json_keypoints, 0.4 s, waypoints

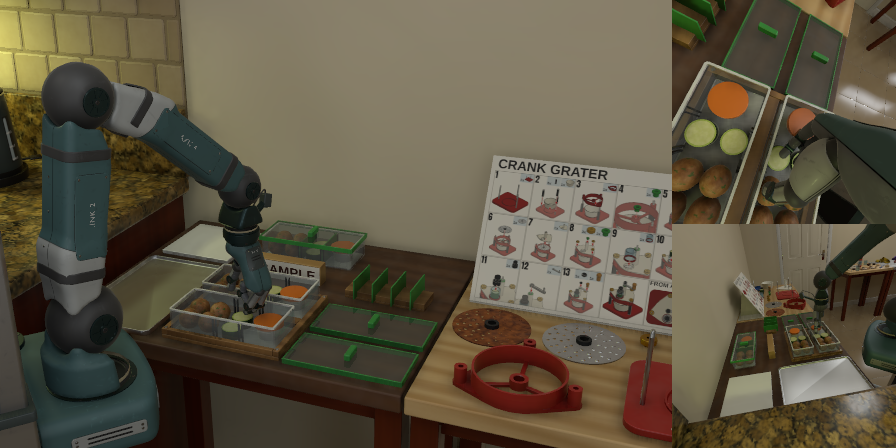R 368 146 65, -18 58 -80, 23 -76 -60, 24, tips 15 19 124, 15 74 126, 6 44 74. Base. Camera -136 -1217 797, 43 82 -38, 89 -46 -1
{"arm": {"points": [389.4, 76.5, 161.1, 363.2, 162.4, 78.6, 373.4, 128.6, 51.9], "thumb": [14.8, 19.5, 124.1], "index": [15.4, 73.8, 125.6], "middle": [6.4, 43.7, 74.5]}, "base": [0.0, 0.0, 0.000]}

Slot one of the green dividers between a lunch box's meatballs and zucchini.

{"arm": {"points": [359.0, 77.3, 161.1, 379.3, 164.8, 78.5, 371.4, 130.5, 52.0], "thumb": [14.7, 19.5, 124.1], "index": [15.2, 73.9, 125.2], "middle": [6.3, 43.8, 74.2]}}
